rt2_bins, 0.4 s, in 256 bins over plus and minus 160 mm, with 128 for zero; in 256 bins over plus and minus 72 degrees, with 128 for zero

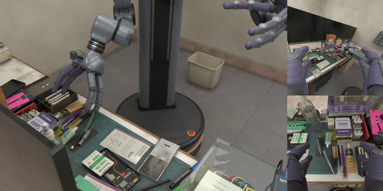R 528 -409 107, 46 -45 -77, -70 -71 0, 148, tips 22 -84 176, 22 84 176, -22 84 176, -22 -84 176. L 619 81 413, -3 -99 -16, -97 -1 23, 151, tips 22 88 176, 22 -88 176, -22 -88 176, -22 88 176. Camera 1274 -262 693, -78 10 -62, 12 99 0

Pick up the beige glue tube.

0 129 127 123 128 128 128 5 128 128 128 128 128 128 128 128 128 128 128 128 128 128 128 128 128 128 0 128 128 128 128 128 128 128 128 128 128 128 128
